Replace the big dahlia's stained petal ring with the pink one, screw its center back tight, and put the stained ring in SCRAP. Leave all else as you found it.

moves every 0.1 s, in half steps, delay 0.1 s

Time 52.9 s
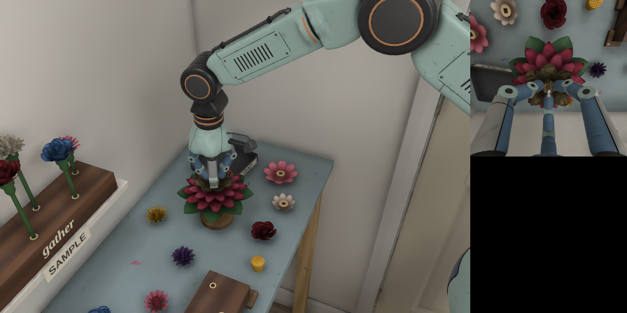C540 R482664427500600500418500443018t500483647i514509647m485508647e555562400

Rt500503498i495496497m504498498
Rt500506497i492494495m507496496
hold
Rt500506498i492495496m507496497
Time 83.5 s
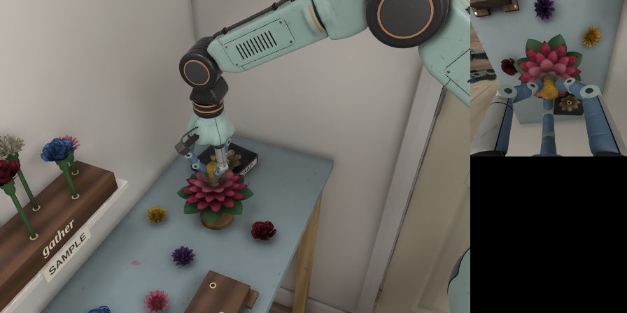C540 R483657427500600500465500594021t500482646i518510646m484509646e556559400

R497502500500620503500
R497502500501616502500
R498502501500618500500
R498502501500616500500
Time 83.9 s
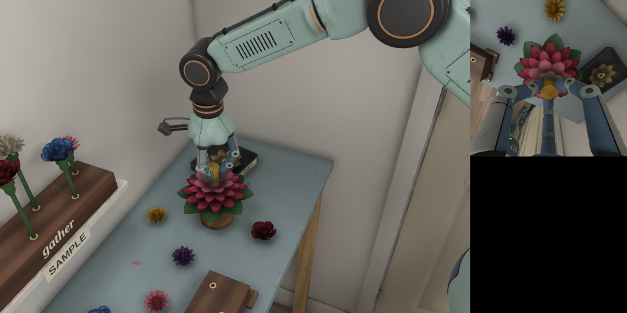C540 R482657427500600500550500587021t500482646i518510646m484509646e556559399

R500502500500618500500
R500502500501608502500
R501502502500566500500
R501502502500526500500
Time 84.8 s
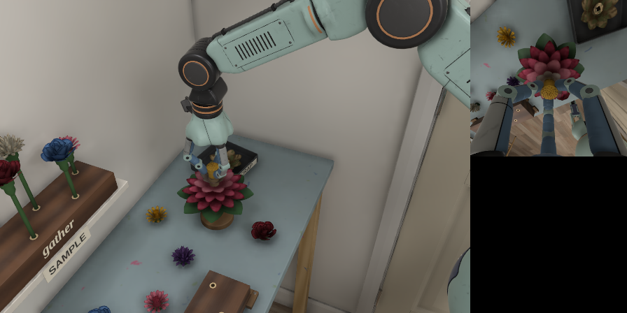C540 R482657427500600500600500508022t500482646i518510646m484509646e556559399

R501500502500472500500t500497500i503501500m497502500
R500500500500436500500t500496499i504502499m497503499
R500500500500400500500i503502500
R500500500502384499500i501501500
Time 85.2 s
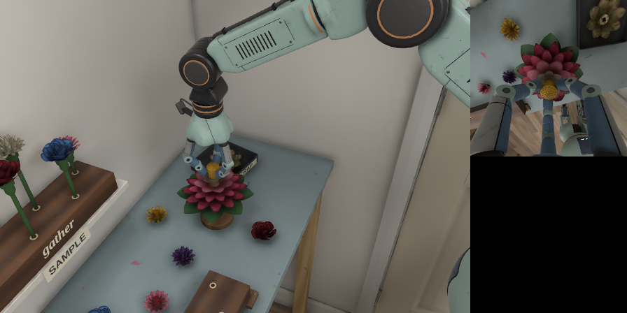C540 R482657427500600500594500533028t500478647i520511646m481510646e557558400

R500500500502380499500t500498500m498501500
R500500500500380500500m498501501
R500498500499382498500t500498501i500501501m498501501
R500498500500382500500
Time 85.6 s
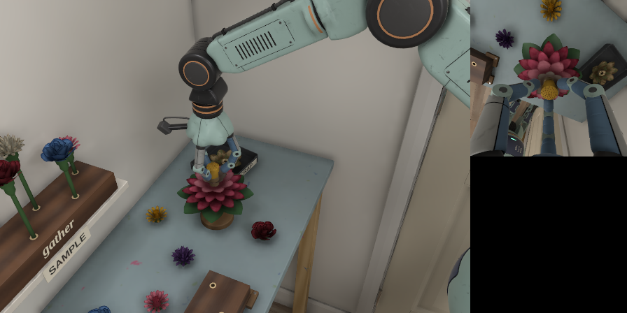C540 R482657427500600500535500594032t500476646i522512646m479512646e557558399

R500500500500380500500
R500500500502380499500
R500500500502380499500
R500500500500382500500
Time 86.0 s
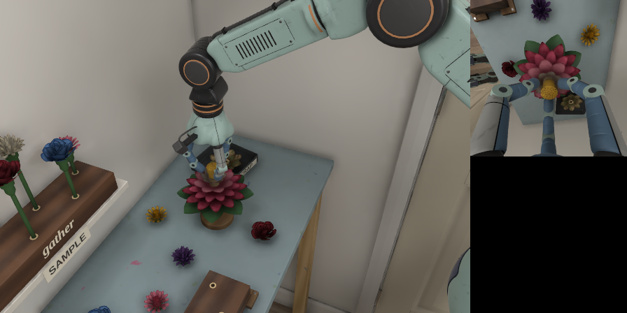C540 R482657427500600500449500586034t500475647i522513647m478512647e557558399

R500500500499380498500
R500500500499380498500
R500502500500382500500
R500502500500382500500
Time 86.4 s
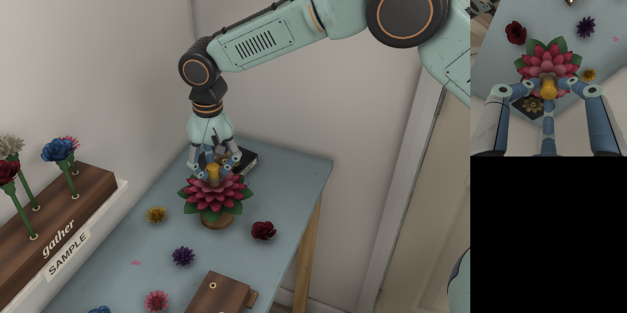C540 R482657427500600500401500515034t500475647i522513647m478512647e556559400

R500500500502380499500
R500500500502382499500
R500500500500382500500
R500500500500380500500
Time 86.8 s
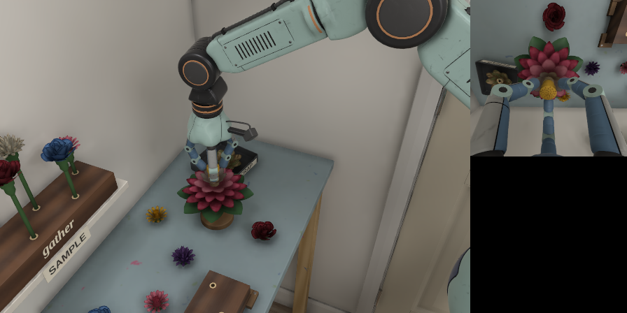C540 R482657427500600500426500433034t500475647i522513647m478512647e556559399

R500500500500380500500
R500500500500382500500
R500500500500382500500
R500500500502382499500
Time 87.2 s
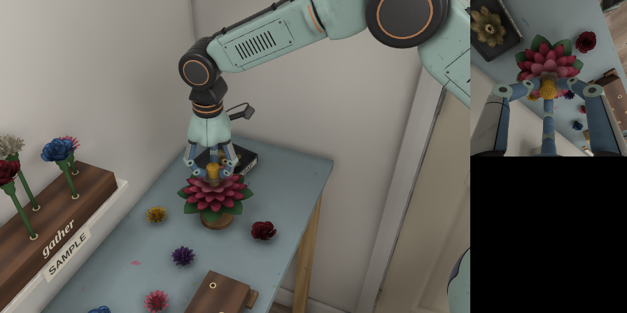C540 R482657427500600500506500400034t500475647i522513647m478512647e556559400

R500500500502388499500
R500500500500430500500
hold
hold
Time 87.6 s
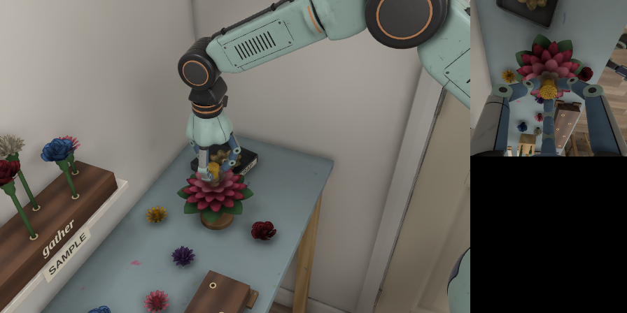C540 R482657427500600500571500430034t500475647i522513647m478512647e556559400

R500500500500500500500
hold
Rt500506500i495497500m504498500
hold
R500498500t500506500i495497500m504498500
Rt500501500i495497500m505498500
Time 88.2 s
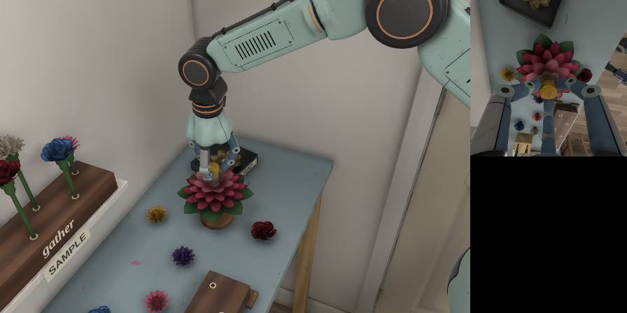C540 R482657427500600500573500431028t500478647i519511647m481511647e556559400

R500498500500506500500i499499499m504498500
R500500500500524500500t500503498i497498498m501499499
R500500500500546500500t500511495i490494494m509495495
R500500500500578500500t500516493i482490491m516490491
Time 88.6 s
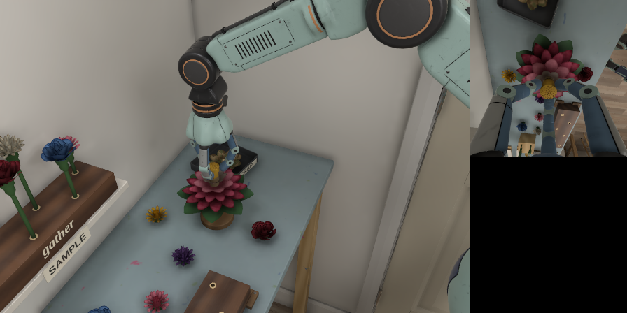C540 R482657427500600500567500426025t500479647i518510647m483510647e556559400

R500500500500604500500m515491492
R500498500500614500500i483490491m515490491
R500498500501616502500t500516493i481489489m517489490
R500500500501616502500t500518492i479488488m519488488
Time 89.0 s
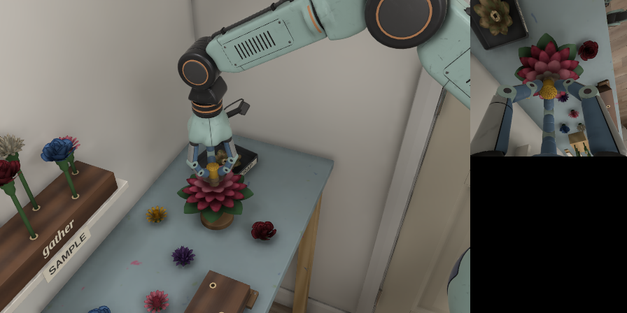C540 R482657427501600500503500400022t500481647i516510646m484510646e556559400

R502498499498616501500t500518491i478487487m520487487
R499498498498616501500
R499500498500618500500i479487487
R500498500500618500500
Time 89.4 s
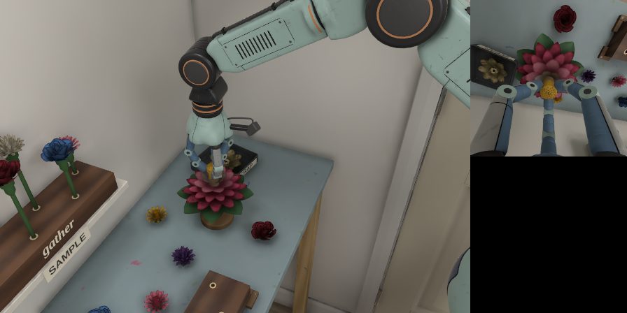C540 R482657427500600500419500442022t500481647i516510646m484509646e556559399

R500498500498618501500
R502500499498616501500
R500498497500618500500
R499498498500618500500
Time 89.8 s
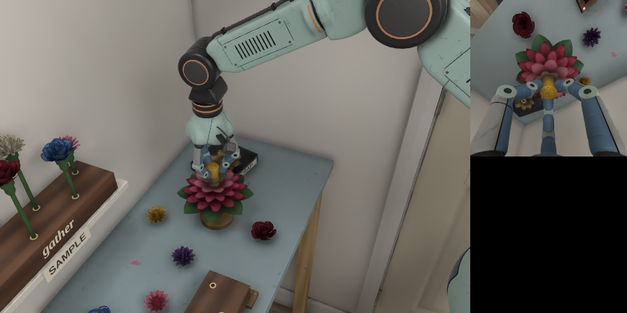C540 R482657427500600500401500514022t500481646i516510646m483509646e556559400

R499498498501618502500
R500498497501618502500
R499500498498618501500
R500498500498616501500
